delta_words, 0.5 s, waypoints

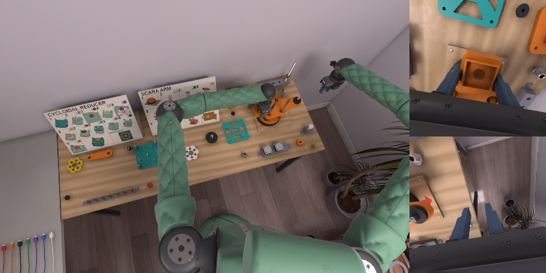R 677 1149 712, 0 100 1, 97 0 25, 28. L 315 1211 614, 4 100 1, -26 0 96, 60. Base. Camera 1329, 0 94 35, 100 0 0

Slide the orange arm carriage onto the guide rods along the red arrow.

R left 30 up 4 away 14 tipaway 0 open 18 L up 1 near 1 cw 1 open 14 B500500500
